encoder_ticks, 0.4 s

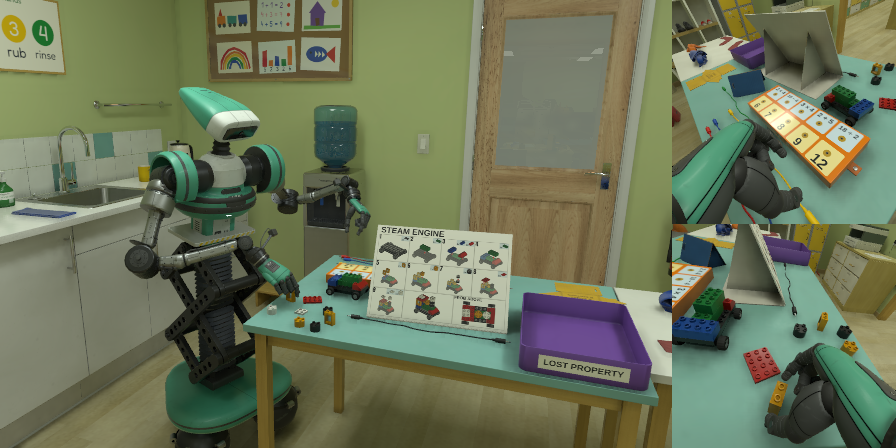R joints 20 35 -43 122 15 -63 66, 438 -24 35, 1 44 -90, 100 -2 0, 30, tips 15 15 124, 15 78 125, 6 43 74, -10 40 66, -22 39 60. L joints -26 41 50 122 84 -77 2, 360 403 153, -1 -42 -91, -100 1 1, 27, tips 15 -18 124, 15 -76 125, 7 -43 74, -10 -40 66, -21 -39 60. Torso joints 220. Base. Camera 1620 -1143 655, -64 73 -23, 75 66 1
2277,2445,1556,3440,2221,1331,2796,30,15,15,124,15,78,125,6,43,74,-10,40,66,-22,39,60,1757,2518,2615,3439,2998,1173,2070,27,15,-18,124,15,-76,125,7,-43,74,-10,-40,66,-21,-39,60,220,0,0,2048

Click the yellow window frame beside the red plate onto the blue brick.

2277,2444,1556,3440,2221,1331,2796,13,16,26,124,15,68,125,6,43,74,-10,39,66,-22,39,60,1757,2518,2615,3439,2998,1173,2070,27,15,-18,124,15,-76,125,7,-43,74,-10,-40,66,-21,-39,60,220,0,0,2048
